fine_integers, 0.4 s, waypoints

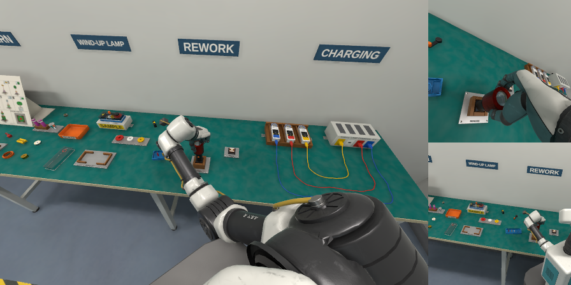R 543 -281 155, 0 1 -100, 46 -89 -1, 42, tips 14 17 124, 24 74 125, 5 74 125, -10 41 57, -21 41 52. Base. Head -34 47. Camera 58 -46 758, 56 -37 -74, -55 -83 0
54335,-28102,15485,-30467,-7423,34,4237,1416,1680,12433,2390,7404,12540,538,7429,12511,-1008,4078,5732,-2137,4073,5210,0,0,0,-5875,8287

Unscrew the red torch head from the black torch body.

54326,-28128,15487,-23920,-20315,96,2804,1642,5265,11340,2171,5554,12107,589,5660,11982,-997,4256,5603,-2078,4035,5245,2,15,-1,-5866,8288
